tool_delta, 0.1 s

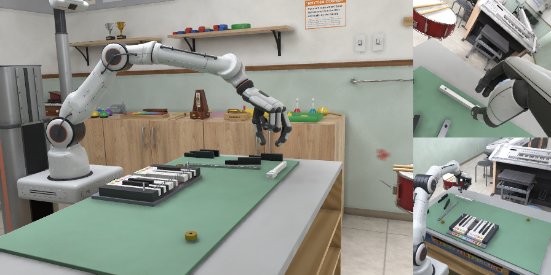R 216 259 1392, 1 100 0, 90 -1 -43, 36, tips 21 38 177, 34 95 178, 9 95 178, -14 57 94, -31 55 84. Base. Camera 387, -1 17 99, 100 4 0

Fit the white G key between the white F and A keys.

R500500500500500500501t500500500r500500499l500500500 B512527484
